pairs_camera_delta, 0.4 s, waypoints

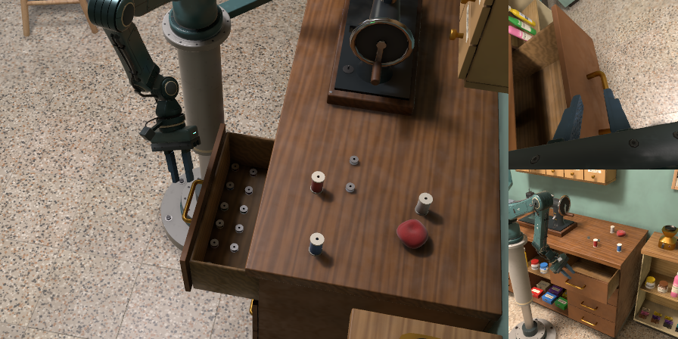R -174 18 1627, 17 95 26, -91 5 41, 30. Camera 2087, 0 -59 -81

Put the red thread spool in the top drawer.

position x=+93 y=-15 z=-49 rotation rx=-6.2 ry=-11.0 rz=-3.4 grip=+21
